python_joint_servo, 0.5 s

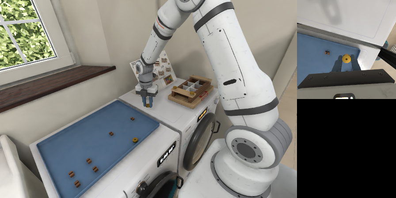R joints 9 28 112 1 40 59, 542 -73 980, -1 1 -100, -93 -37 0, 27. Torso joints 559. Base. Camera 78 351 1424, 61 -57 -54, -71 -70 -7
arm.servo_j([0.154, 0.495, 1.954, 0.012, 0.701, 1.028])
arm.gripper.move(0.027)
torso.move(0.559)
base.move(0.000, 0.000, 0.000)

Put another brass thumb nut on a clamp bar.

arm.servo_j([0.418, 0.499, 1.894, 0.002, 0.759, 0.693])
arm.gripper.move(0.000)
